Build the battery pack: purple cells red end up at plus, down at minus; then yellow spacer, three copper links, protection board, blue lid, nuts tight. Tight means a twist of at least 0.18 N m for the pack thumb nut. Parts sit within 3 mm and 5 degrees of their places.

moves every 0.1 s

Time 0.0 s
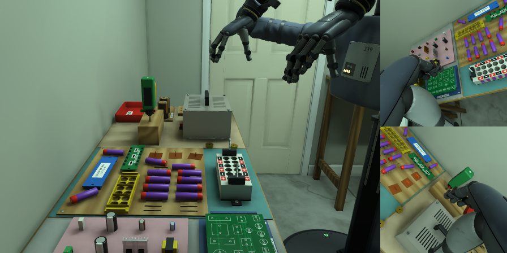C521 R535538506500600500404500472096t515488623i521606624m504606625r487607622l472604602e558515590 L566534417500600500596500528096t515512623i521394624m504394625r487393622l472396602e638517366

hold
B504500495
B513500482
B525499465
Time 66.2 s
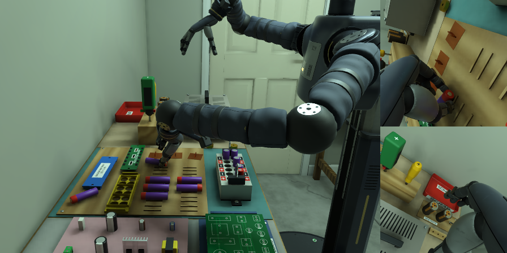C521 R509538546500600500400500507096t515488623i521606624m504606625r487607622l472604602e559515617 L482606453461591513468500405006t514468625i515438626m506457574r490460566l478461559e556553384

Lt502490497i502509497m500500497r500500497l501499498
hold
L500498500t501492498i501508498m500500497l501499497
L500496499t501491498m500500497r500500497
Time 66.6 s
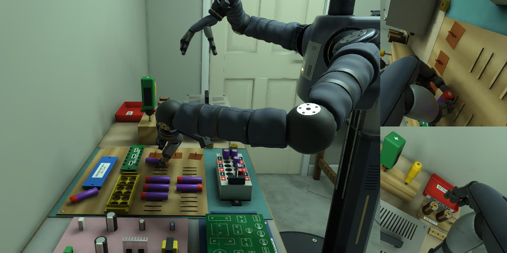C521 R509538546500600500400500507096t515488623i521606624m504606625r487607622l472604602e559515617 L482606453461591513468500405005t515467624i516438625m506456572r491460563l479460557e556553384

Lt501493498i501507498m500500497l500500498
L500498500t501495499i501505499m500500497r499500497l500500498
Lt501496499i501504499m500500497r499499498l500500498
Li500504499l500499499
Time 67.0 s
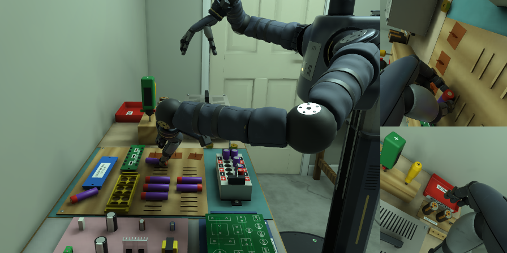C521 R509538546500600500400500507096t515488623i521606624m504606625r487607622l472604602e559515617 L482605453461591513468500405005t515467624i516438626m506456568r490459560l479460555e556553384

Lm500500499r500499500
L500498500
L500496500500500501500
L501489500501500504500
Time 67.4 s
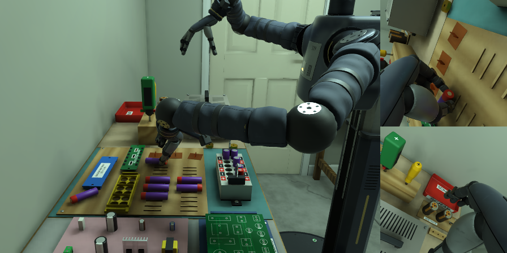C521 R509538546500600500400500507096t515488623i521606624m504606625r487607622l472604602e559515617 L482604453461591513468500405005t515467625i515438626m506456567r490459560l479459554e556553384

L502483500503500508500t500496499m500500501r500500501e510492489
L502480499504500510500i500504499m500500502l500501501
L502481499503500509500t500497499i500503499
L502489500502500505500m500500502r500500501
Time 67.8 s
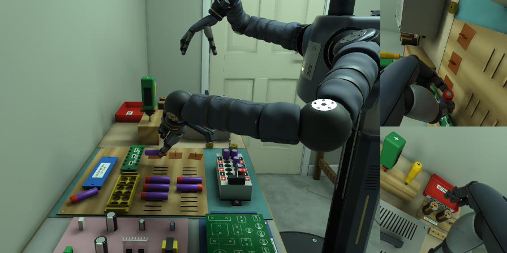C521 R509538546500600500400500507096t515488623i521606624m504606625r487607622l472604602e559515617 L482596453450585517468500405005t515467625i515438626m506456568r490459561l478460555e560550379

L500496500501500502500r500500501l501500501
hold
L500500500m500500501r500500501
L501499500t500496499i501505499
